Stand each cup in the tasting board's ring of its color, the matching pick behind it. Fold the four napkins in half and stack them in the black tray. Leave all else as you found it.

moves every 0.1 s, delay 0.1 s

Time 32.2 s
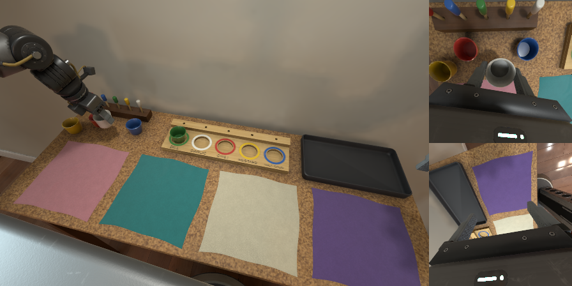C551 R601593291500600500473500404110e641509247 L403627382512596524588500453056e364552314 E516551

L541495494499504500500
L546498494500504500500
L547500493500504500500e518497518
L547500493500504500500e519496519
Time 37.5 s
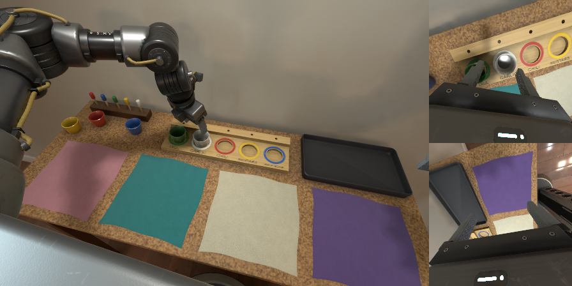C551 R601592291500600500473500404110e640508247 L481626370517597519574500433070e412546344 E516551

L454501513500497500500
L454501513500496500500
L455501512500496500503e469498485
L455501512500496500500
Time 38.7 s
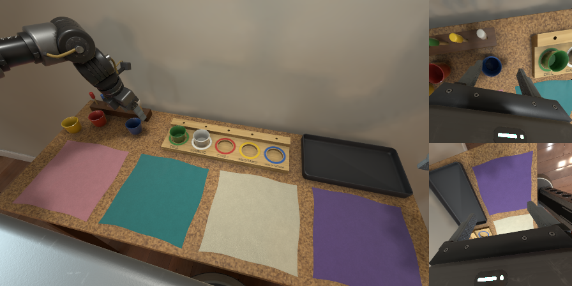C551 R601592291500600500473500404110e641508246 L427628386515596521583499444075e377549327 E516551

L495526502
L500528500
L501527499
L500521500
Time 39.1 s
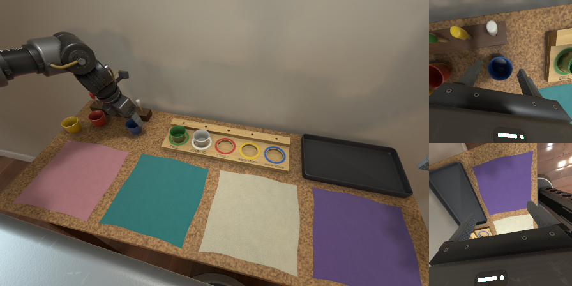C551 R601592291500600500472500404110e641508246 L424637387514597521583500445078e377552327 E516551

L500515500
L500507500
hold
hold
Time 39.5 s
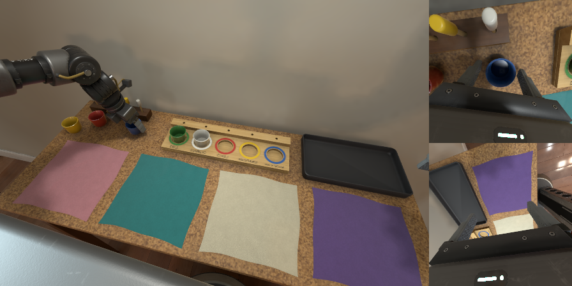C551 R601592291500600500473500404110e641508246 L424644387514597521583500445078e378556327 E516551

hold
L500500500500499500496
hold
L500500499500500500496
hold
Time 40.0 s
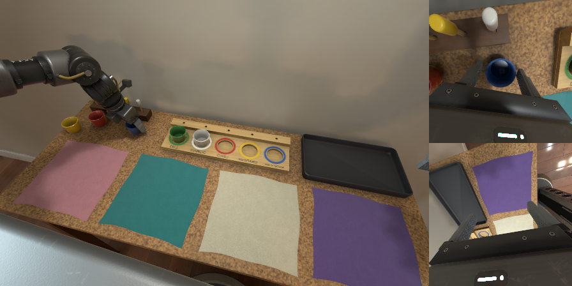C551 R601592291500600500473500404110e641508246 L424644387514597522584500445074e378556327 E516551

L500500500500500500496
hold
L500500500500500500496
hold
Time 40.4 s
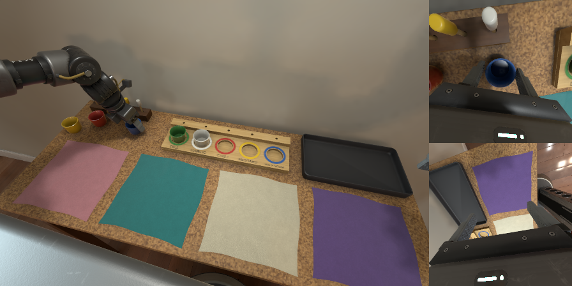C551 R601592291500600500473500404110e641508246 L424644387514597522584500445066e378556327 E516551

L500499500500500500496
hold
L500500500500500500496
hold
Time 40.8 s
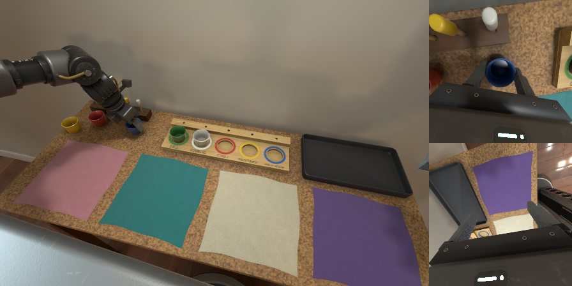C551 R601592291500600500473500404110e641508246 L424644387514597522584500445058e378556327 E516551

hold
L500500500500500499496
hold
L500500500500500500500
hold
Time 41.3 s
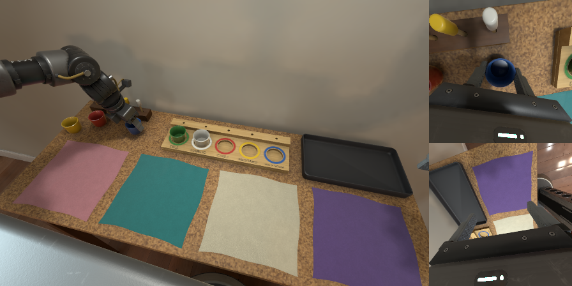C551 R601592291500600500473500404110e641508246 L424644387515597522584500445056e378556327 E516551

hold
L500493500
L500485500
L500474500
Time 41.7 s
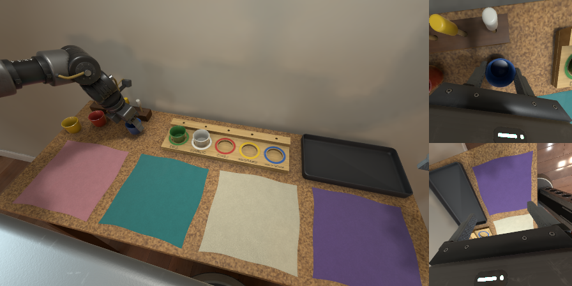C551 R601592291500600500473500404110e641508246 L424643387514597522584500445056e378555327 E516551

L500466499
L502462499
L505464498e499482499
L518475495500501500500e506485504
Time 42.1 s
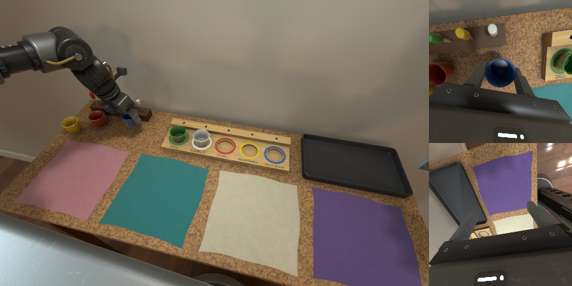C551 R601592291500600500473500404110e641508246 L424631387514596522584500445056e376550326 E516551

L533487492500502500500e513491510
L543497489500503500500e519496514
L547499489500503500500
L548500488499503500500
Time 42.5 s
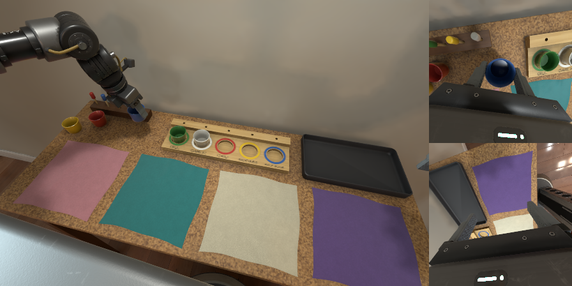C551 R601592291500600500473500404110e641508247 L435624384515596522582500443056e381546329 E516551

L548499488499503500500
L547500487500503500500
L548500487500503499500
L548499488500503499500
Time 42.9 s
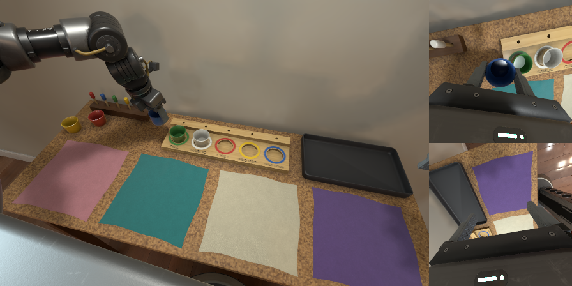C551 R601592291500600500473500404110e641508246 L454624379515597521580500440056e392545336 E516551

L548500488500503500500e537498516
L548500487500503500500e540495515
L547500487500503500500
L547499488500503500500
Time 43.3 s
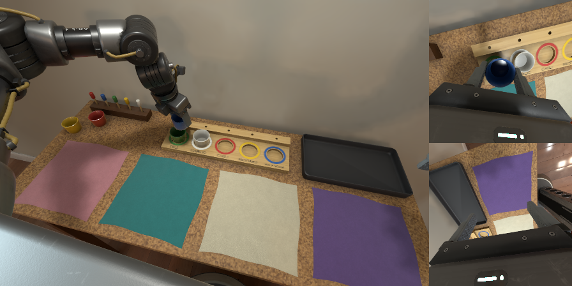C551 R601592291500600500473500404110e641508246 L474624374516597520578500437056e406545342 E516551

L547500488500503500500
L548500488500503500500
L548500487500503499500
L548499487500503499500
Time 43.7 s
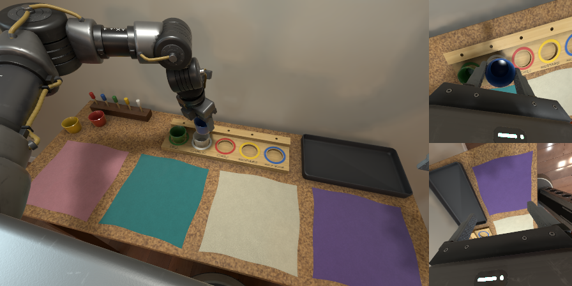C551 R601592291500600500473500404110e641508246 L493625369517597519575500434056e423545346 E516551

L547499488501503500500e545497502
L547499488501503500500e545497500
L547499488500503500500e545499498
L547500487500503500500e546499495
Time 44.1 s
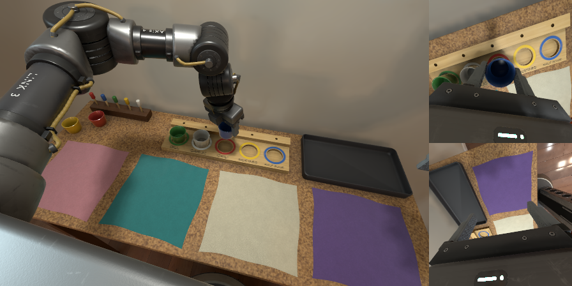C551 R601592291500600500473500404110e641508247 L512625364518597519572500431056e441545347 E516551

L547500488
L547500488500502500500
L547498488500503499500
L547500487500503499500
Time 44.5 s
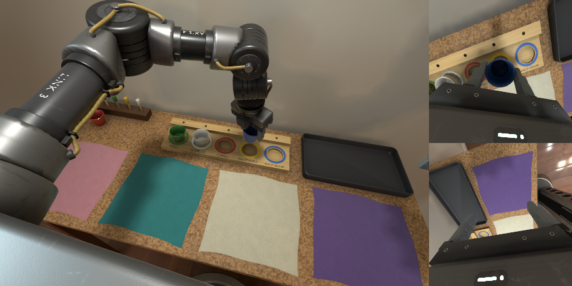C551 R601591291500600500472500404110e640508246 L531624359518597518570500428056e460544344 E516551

L544501489501503500500
L534508491501502500500
L521516494
L509523498
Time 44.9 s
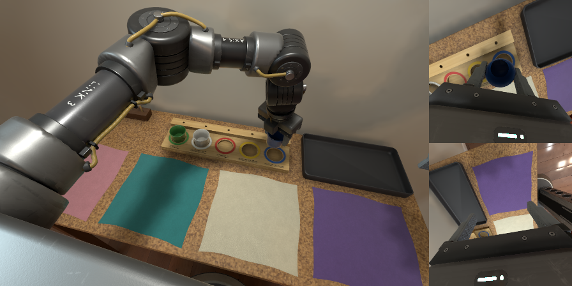C551 R601592291500600500473500404110e640508246 L548625354519597517567500426056e476546339 E516551

L502526500e504513499
L499523500e502513500
L499516500e501509500
L500508500
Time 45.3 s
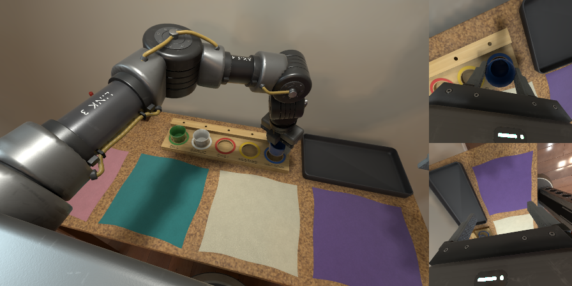C551 R601592291500600500473500404110e641508246 L551634353519597518567500426056e479552337 E516551

L499503500500501500500
hold
hold
hold
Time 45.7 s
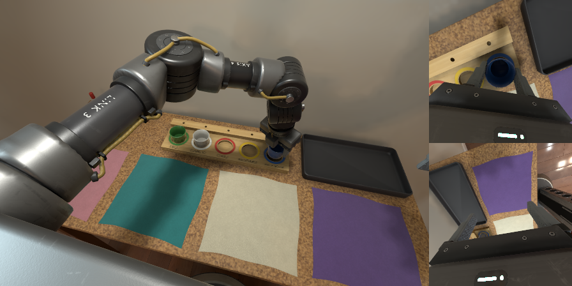C551 R601592291500600500473500404110e640508247 L551638354519597518566500425056e479554338 E516551

L500500500
L501501499
L501504499
L500506499
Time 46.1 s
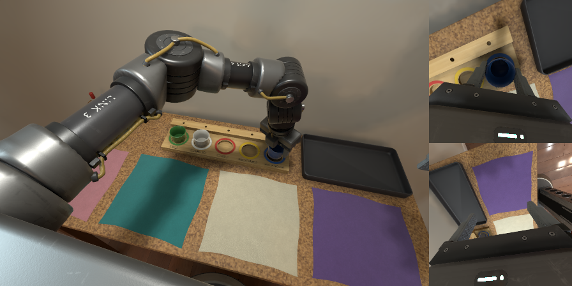C551 R601592291500600500473500404110e641508246 L551638353519597517566500425056e479554338 E516551

L500507500
L501507499
L501505499
L500503499
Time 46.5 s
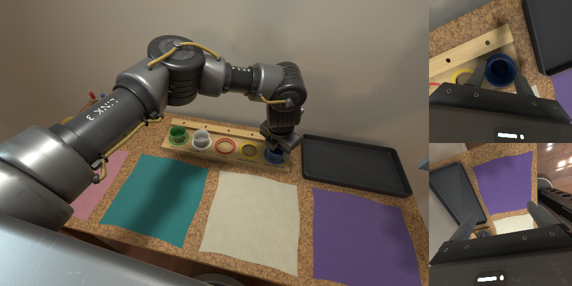C551 R601592291500600500473500404110e641508246 L551641353519597517566500425056e480556337 E516551

hold
hold
L500501500500500500510
hold
hold
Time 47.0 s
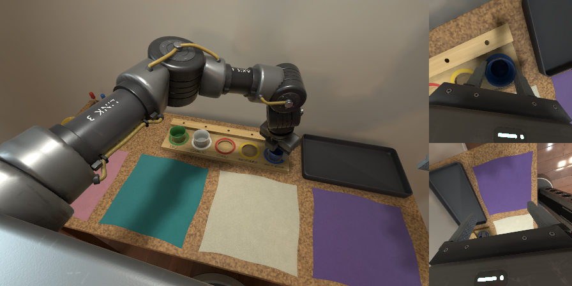C551 R601592291500600500473500404110e641508247 L551641353520596518566500425062e480556337 E516551

hold
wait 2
L499493500
L499484500
L500473500
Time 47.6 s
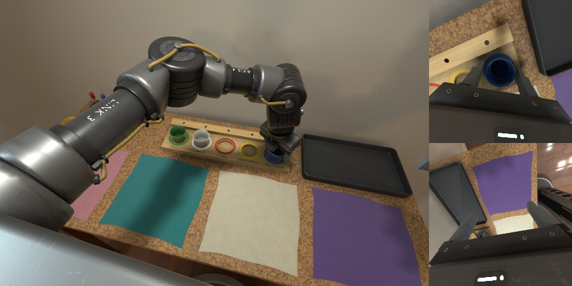C551 R601592291500600500473500404110e641508246 L551641353519596518566500425066e480556337 E516551

L499466500
L490469502500499500500
L479478504
L466489506499498500500e467489513
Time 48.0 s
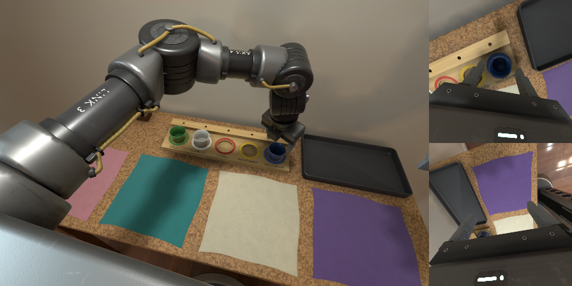C551 R601592291500600500473500404110e640508247 L550629354520596518566500425066e477549339 E516551

L457496508499497500500
L451500509
L451500509500498500503
L451500509500497500500
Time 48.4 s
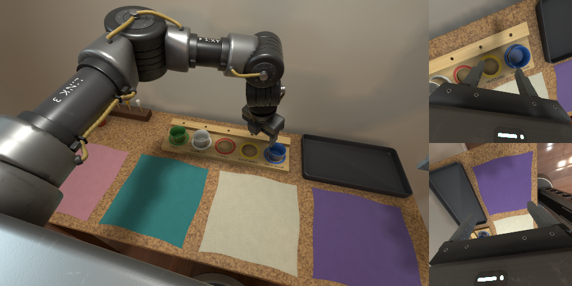C551 R601592291500600500473500404110e641508246 L534626356519596518569500427066e462546344 E516551

L452501508500497501500
L452501508500497501500
L452501508e455497502
L451500509499498500500
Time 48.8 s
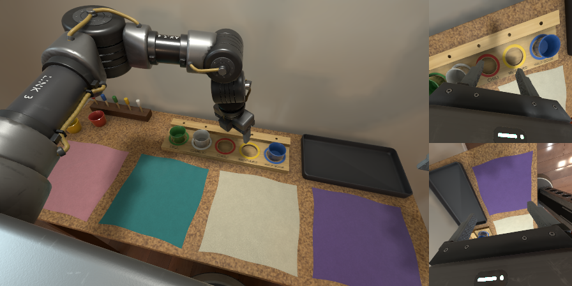C551 R601592291500600500473500404110e641508246 L515626360518596519571501430069e443547347 E516551

L451500509499497500500
L452500509500497500500
L452501509500497500500
L452500509
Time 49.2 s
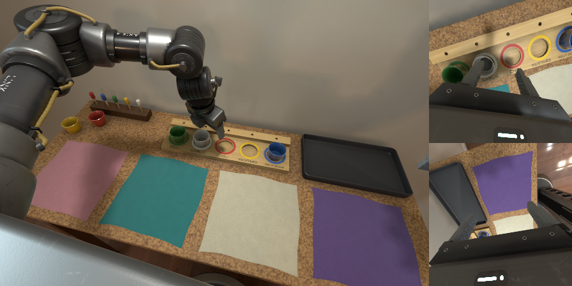C551 R601592291500600500473500404110e641508246 L495626364518596520574500433069e424546347 E516551

L451500508500497500500e455498488
L452500508500497500500
L452500509500497501503
L452500509500498501500
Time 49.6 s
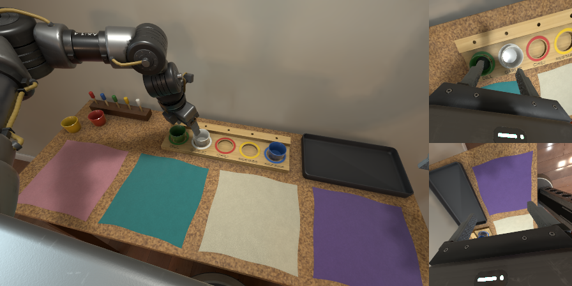C551 R601591291500600500472500404110e641508246 L475626368517596520576500436069e405546342 E516551

L451501509500498500500
L451501508500497500500
L451501509500497500500e467498480
L453500509500497500500e470497480
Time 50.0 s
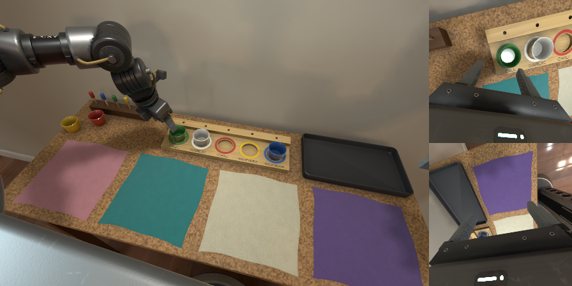C551 R601591291500600500473500404110e640508246 L455626371516596521579500438072e389547335 E516551

L452500509500497500500
L452500508500497500500
L452500508
L451500509500498500500
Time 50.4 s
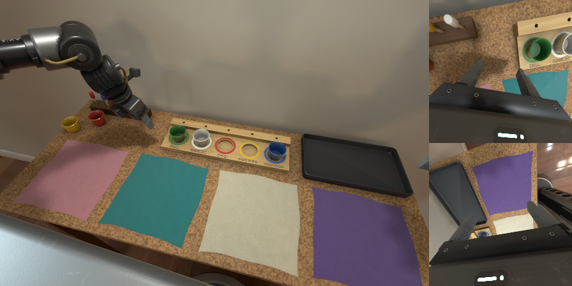C551 R601592291500600500473500404110e640508246 L436626375516596521581500441072e377547326 E516551

L451500509500497501500
L452500509500497501500
L453500509500497500503
L452501509500497500500e487498485
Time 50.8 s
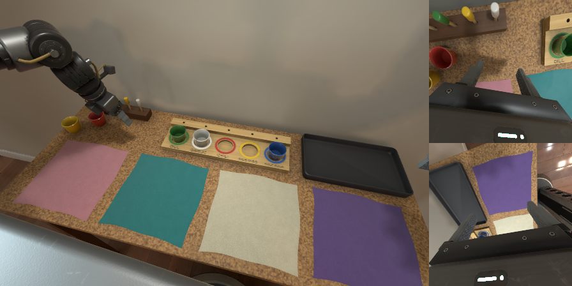C551 R601592291500600500473500404110e641508246 L416626379515597522583500444072e368548318 E516551

L452500509500497500500
L452500509500497500500
L452501509
L452501509501497501500
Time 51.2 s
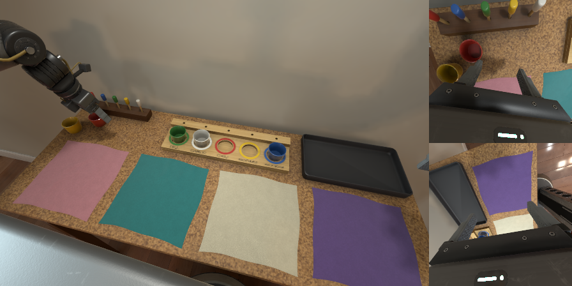C551 R601592291500600500473500404110e641508246 L397627383514597522585499447075e363549313 E516551

L451500509501497501500
L451500509500497501500
L453501508500497500500
L460505507
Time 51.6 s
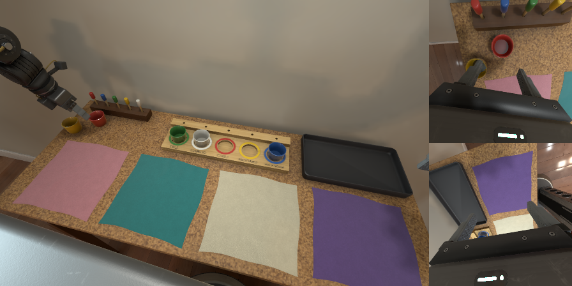C551 R601592291500600500473500404110e641508246 L377627386513597522587500450075e362549311 E516551

L469510506500498501500
L482518504
L493525502
L499528500
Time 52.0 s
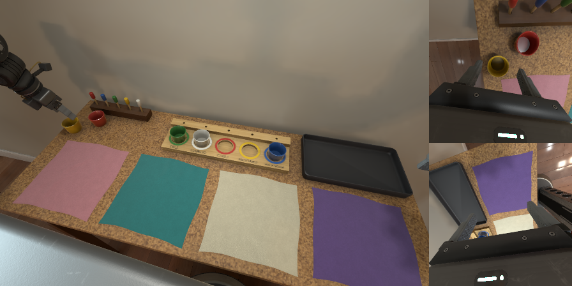C551 R601592291500600500473500404110e641508246 L364631389513597523588500452075e364551314 E516551

L500527500e503508502
L500522500
L500516500
L501508499
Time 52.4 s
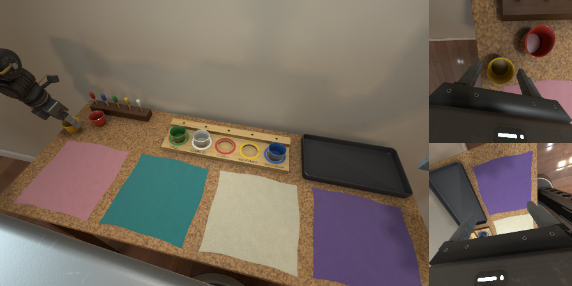C551 R601592291500600500473500404110e641508246 L364642389512597522588500453075e365555315 E516551

L501503499
hold
hold
L500499500500500500496
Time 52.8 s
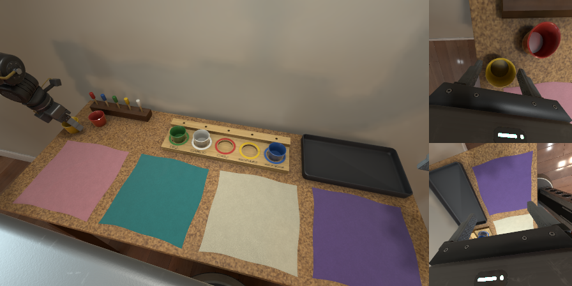C551 R601592291500600500473500404110e641508246 L364644389512597523588500453075e365556315 E516551

hold
hold
L500500500
L500500500501500500496
hold
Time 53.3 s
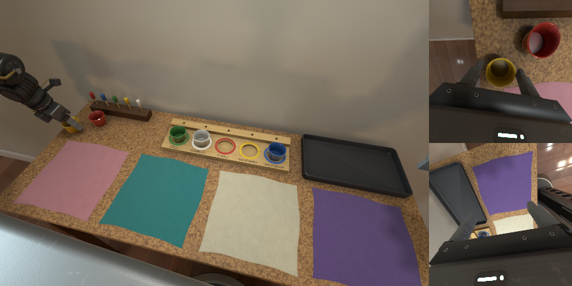C551 R601592291500600500473500404110e641508246 L364644389512597523588500453067e365556315 E516551

L499500500500500500496
hold
L500500500500500500496
hold
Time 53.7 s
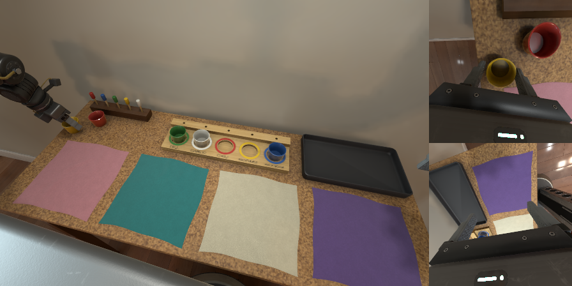C551 R601592291500600500473500404110e641508246 L364644389512597523588500453059e365556315 E516551

L500500499500500500496
hold
L500500500500500500496
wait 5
L501499501
hold
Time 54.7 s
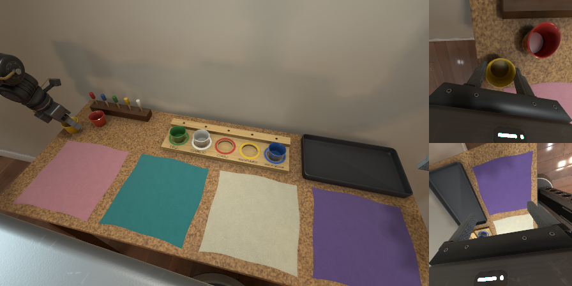C551 R601592291500600500473500404110e641508247 L364644389512597523588500453056e365556315 E516551

hold
L500500500
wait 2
L500493500
L500485500
